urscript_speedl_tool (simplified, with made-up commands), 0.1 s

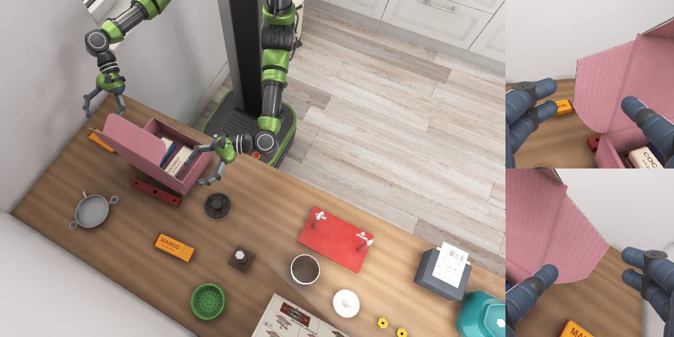R -551 935 590, -28 32 -90, -87 -49 9, 59, tips 0 -39 145, 12 37 146, -12 38 147. L -226 955 393, -80 13 -59, -60 -5 80, 59, tips 0 38 145, 12 -38 147, -12 -38 146. Base. Camera 1965, -5 92 39, 100 5 0

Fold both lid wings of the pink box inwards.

right: speedl(in_tool([0.014, 0.026, 0.080, 0.00, 0.00, 0.00]), a=5)
right: rq_move(154)
right: set_thumb([0.000, 0.026, 0.000])
right: set_index([0.000, -0.027, 0.005])
right: set_middle([0.000, -0.026, 0.000])
left: speedl(in_tool([0.014, -0.027, 0.081, 0.00, 0.00, 0.00]), a=5)
left: rq_move(153)
left: set_thumb([0.000, -0.026, 0.000])
left: set_index([0.000, 0.023, 0.000])
left: set_middle([0.000, 0.027, 0.000])
set_base([0.000, 0.000, 0.00])
